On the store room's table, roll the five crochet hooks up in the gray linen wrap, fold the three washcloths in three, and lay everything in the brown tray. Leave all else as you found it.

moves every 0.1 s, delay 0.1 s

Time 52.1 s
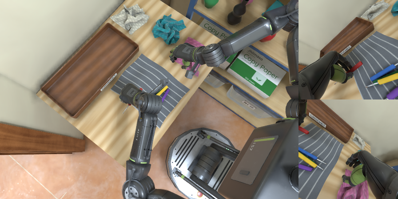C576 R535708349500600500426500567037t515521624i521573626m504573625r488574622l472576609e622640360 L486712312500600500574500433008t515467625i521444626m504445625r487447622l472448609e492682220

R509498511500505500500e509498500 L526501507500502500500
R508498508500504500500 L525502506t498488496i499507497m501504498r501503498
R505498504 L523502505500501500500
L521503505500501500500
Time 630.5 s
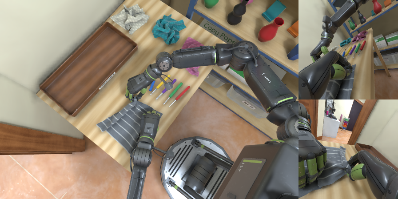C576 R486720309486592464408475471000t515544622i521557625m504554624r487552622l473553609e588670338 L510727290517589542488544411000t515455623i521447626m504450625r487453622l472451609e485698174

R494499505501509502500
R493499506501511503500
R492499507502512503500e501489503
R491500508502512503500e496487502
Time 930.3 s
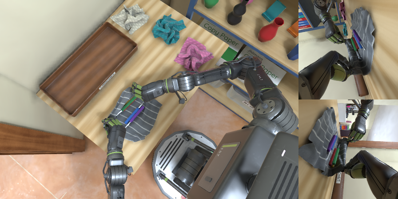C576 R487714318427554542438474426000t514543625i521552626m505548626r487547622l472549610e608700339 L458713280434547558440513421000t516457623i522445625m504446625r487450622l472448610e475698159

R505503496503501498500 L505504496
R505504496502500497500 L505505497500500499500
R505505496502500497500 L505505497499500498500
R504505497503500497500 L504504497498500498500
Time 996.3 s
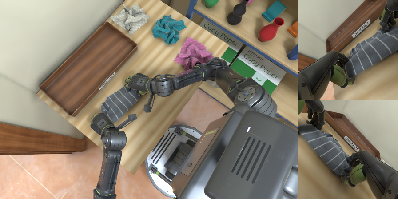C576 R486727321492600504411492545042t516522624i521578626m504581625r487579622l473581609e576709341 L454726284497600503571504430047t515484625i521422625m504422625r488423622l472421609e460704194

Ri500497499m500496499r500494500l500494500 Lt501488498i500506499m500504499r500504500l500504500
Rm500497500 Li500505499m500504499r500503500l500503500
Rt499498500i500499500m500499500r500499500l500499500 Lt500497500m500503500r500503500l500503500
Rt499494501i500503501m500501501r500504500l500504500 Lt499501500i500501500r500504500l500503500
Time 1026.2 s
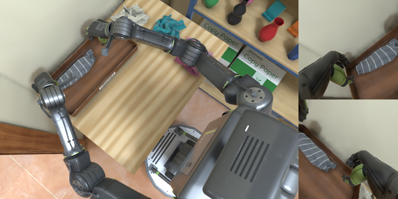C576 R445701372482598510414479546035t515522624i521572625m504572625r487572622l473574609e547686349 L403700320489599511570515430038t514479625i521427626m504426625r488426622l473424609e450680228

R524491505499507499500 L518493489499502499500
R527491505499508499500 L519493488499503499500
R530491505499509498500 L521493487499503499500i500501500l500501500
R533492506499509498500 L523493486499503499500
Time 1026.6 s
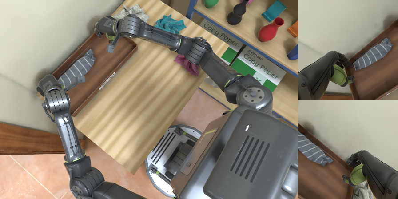C576 R454698374483598510418481554035t515522624i521572625m504572625r487572622l473574609e552687351 L410698316490599510568514428038t514480625i521427626m504427625r488426622l473424609e450682224

R535492507499509499500 L525493485499504499500
R536494507499509499500 L526494484498504499500
R537495507499509498500 L527495484498504498500t501499500r500501500
R539498507499509498500 L528497484499505498500
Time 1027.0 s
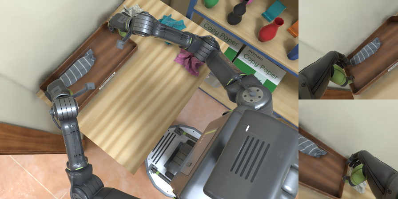C576 R469696377486598511426483565035t515522624i521572625m504572625r487572622l473574609e561688354 L420696310492599509565512425037t514480625i521427626m504427625r488426622l473425609e449684218

R539498507499509498500 L528498484499506499500
R539499506499508498500e529498506 L529499483499506499500e499504486
R539499506499508498500 L529499483499506499500i500501500m500501500
R539500506499508499500 L528500483499506499500
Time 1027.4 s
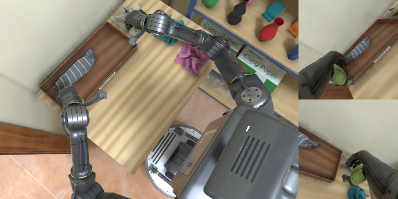C576 R485695380490599511435485574035t515522624i521572625m504572625r487572622l473574609e573689357 L432695303494599508559510420037t515479625i521427626m504427625r488427622l473425609e449687212

R537500505499507499500 L527499485499506499500
R536500505499507499500 L526499486499506499500
R534501505499507499500 L525499486499506499500t500499500r500501500l500501500
R532502504499506499500 L523499486499506499500
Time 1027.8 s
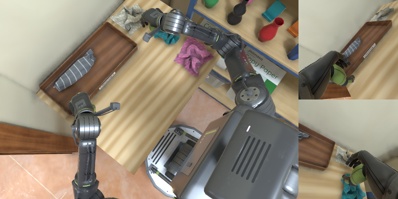C576 R502696383492599511443487581035t515522624i521572625m504572625r487572622l473574609e587688358 L444695297495600508551509415036t515479625i521428626m504428625r488427622l473425609e449689207

R529501503499505499500 L521499488499506499500
R526501503499504499500 L519499490499506500500
R522502503499503499500 L517499491499505500500
R519502502499503499500 L514499491500504499500
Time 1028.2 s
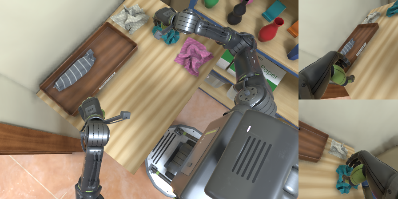C576 R514697385494599510450489586035t515522624i521572625m504572625r487572622l473574609e598686357 L453695292496600507544508410035t515478625i521428626m504428625r488428622l473426609e450691204

R513501501 L509499493500503499500
R506499499500501500500 L504500496
hold
L500499499
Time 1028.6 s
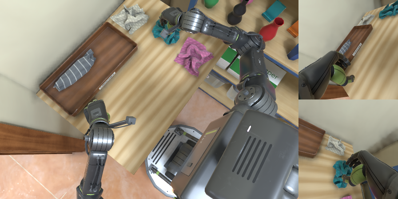C576 R520698386495599509452490587035t515522624i521572625m504572625r487572622l473574609e604684357 L457695290497600506540507409035t515478625i521428626m504428625r488428622l473426609e450691203

hold
hold
R505502499500504500500t500501500i500499500r500499500l500499500
R509505499499507500500t501506500i500497500m500499500r500498500
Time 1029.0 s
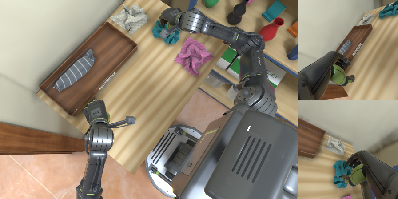C576 R520698386495599509453490588035t515522624i521572625m504572625r487572622l473574609e604684357 L457695290497600506540507409035t515478625i521428626m504428625r488428622l473426609e450691203

R512509499499510499500t501500500i500499500m501500500
R513512500499512499500t500505500i500498500m500498500l499499500
R513515499499512499500t500499500m500498500
R513516499499512500500i500499500m499500500r500499500l500499500
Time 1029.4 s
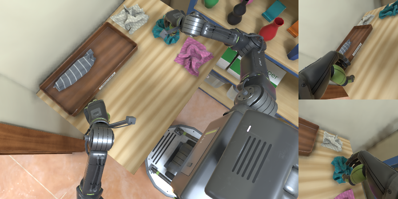C576 R525703386497600508467492594030t515525624i521570625m504571625r487571622l473573609e607686355 L457695290497600506540507409035t515478625i521428626m504428625r488428622l473426609e450691203

R513518499499512500500t500499500m500499500l500499500
R512520499499511499500m500499500
R509520499500509499500
R506518499500507500500m501500500e504504496
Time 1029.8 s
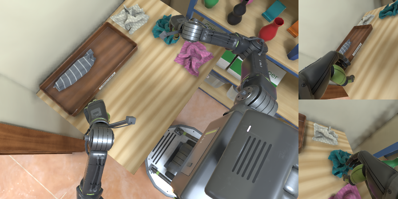C576 R530710386499600507481493598030t515524624i521569625m504570625r487570622l472572609e608688353 L457695290497600506540507409035t515478625i521428626m504428625r488428622l473426609e450691203

R504514499500505500500m500499500
R504511499500504500500
R502506498
hold
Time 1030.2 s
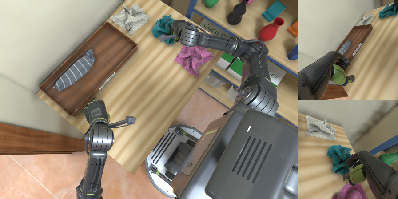C576 R532717386499600507490493599029t515525624i521569625m504569625r487570622l472572609e610690352 L457695290497600506540507409035t515478625i521428626m504428625r488428622l473426609e450691203

hold
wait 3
R499498498
hold
hold
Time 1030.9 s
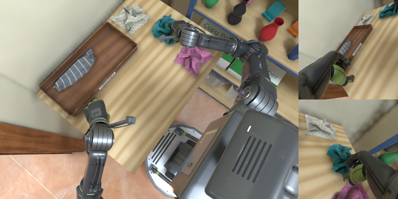C576 R532718386499600507490493599029t515525624i521569625m504569625r487570622l472572609e610690351 L457695290497600506540507409035t515478625i521428626m504428625r488428622l473426609e450691203

hold
R501501499
R501504499
R501506500
R501507499
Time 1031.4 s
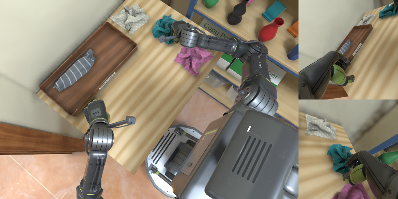C576 R532719386499600507490493599029t515525624i521569625m504569625r487570622l472572609e610691351 L457695290497600506540507409035t515478625i521428626m504428625r488428622l473426609e450691203

R501508499
R501508499
R501508499
R501508499
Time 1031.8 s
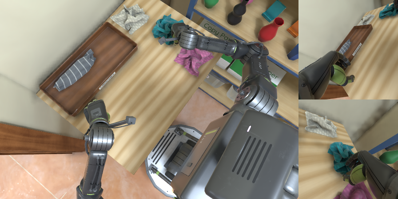C576 R533723386499600507490493599029t515525624i521569625m504569625r487570622l472572609e611692350 L457695290497600506540507409035t515478625i521428626m504428625r488428622l473426609e450691203

R500506499
R501504499
R501502499
hold
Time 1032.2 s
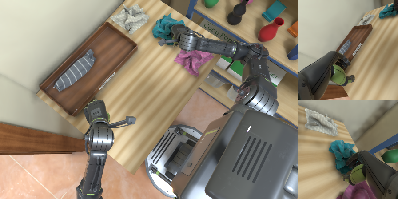C576 R533726386499600507490493599029t515525624i521569625m504569625r487570622l472572609e611693349 L457695290497600506540507409035t515478625i521428626m504428625r488428622l473426609e450691203

hold
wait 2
R500497498504500500500r500496500l500496500
R500495497507500501500t500505499i500497500m500499500r500494500l500494500
R500495496506500501500t501511498i500494499m500497499
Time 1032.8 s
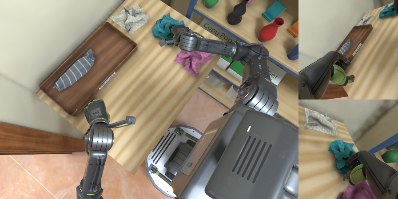C576 R533726387499600509490491599029t515525624i521569625m504569625r487569622l472571609e612693349 L457695290497600506540507409035t515478625i521428626m504428625r488428622l473426609e450691203

R500496497504500500500t501514497i500493498m500496499l500497500
Rt501512497i500494498m500496499r500498500l500497500
R501498498501500500500i500496499m500497500r500497500l500497500
R501499497t500504499i500497500m500497500
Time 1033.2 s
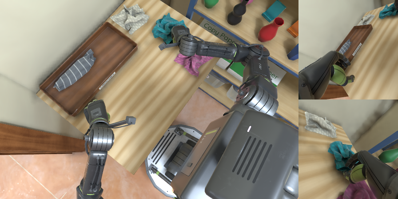C576 R533725386499599515490485598009t516539621i521561623m504564624r487563622l472565609e612693349 L457695290497600506540507409035t515478625i521428626m504428625r488428622l473426609e450691203

R501499497r500498500l500498500
R501499497t500502500i500497500m500498500r500498500l500498500
Rt500502500m500498500r500498500l500497500
R501499499499500500500t500503500i500497500m500498500r500497500
